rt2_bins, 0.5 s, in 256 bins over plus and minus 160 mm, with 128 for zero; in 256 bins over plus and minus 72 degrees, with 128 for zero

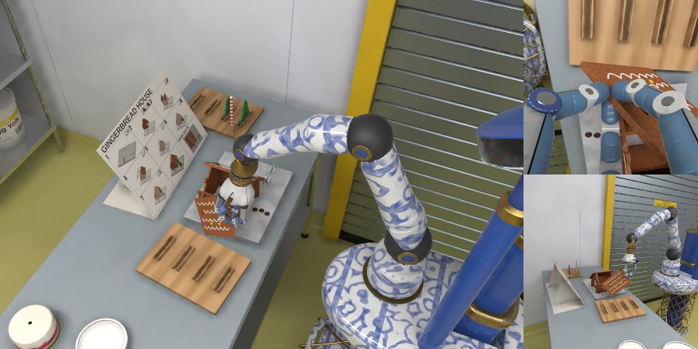R 516 33 194, 13 17 -98, 85 -53 2, 4, tips 0 -10 145, 8 4 146, -9 5 146. Base. Camera 148 787 1313, 23 -63 -74, -93 -38 3

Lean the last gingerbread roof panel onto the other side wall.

0 128 93 133 144 90 142 252 128 127 129 128 129 128 128 128 128 128 128 128
